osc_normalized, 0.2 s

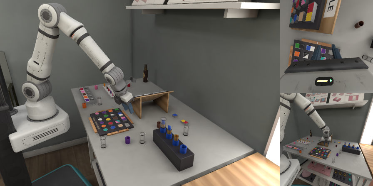R 383 -369 77, 37 -1 -93, -3 -100 0, 36. Base. Camera -196 -1058 567, 63 66 -40, 72 -69 1

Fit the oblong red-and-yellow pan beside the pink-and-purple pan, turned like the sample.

[0.022, -0.181, 0.031, 0.004, 0.097, 0.181, 0.34, 0.000, 0.000, 0.000]
